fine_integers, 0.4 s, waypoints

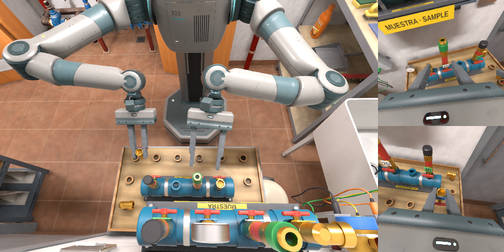R 644 -166 141, 75 3 -67, 3 -100 0, 28. L 685 65 212, 78 -8 -62, -10 -100 0, 69. Base. Camera 835 49 796, -43 -6 -90, -5 100 -4
64409,-16604,14109,-28513,-405,-12783,2758,68544,6469,21214,27864,-1340,13471,6915,0,0,0

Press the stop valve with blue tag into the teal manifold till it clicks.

69238,-4004,18320,-28496,-422,-12870,0,70424,20341,16232,28248,-16,13631,6915,14,14,0
